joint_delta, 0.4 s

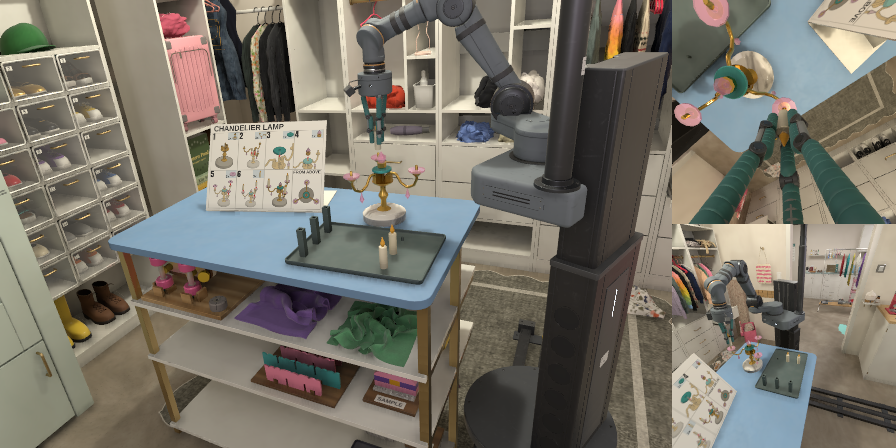R joints 31 -58 25 87 -23 79 65, 537 92 219, 1 0 -100, 87 49 1, 18. Torso joints 796. Base. Camera -483 1107 599, 71 -57 -41, -65 -75 -9

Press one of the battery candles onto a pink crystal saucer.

R506492512514511468513482 B500500500
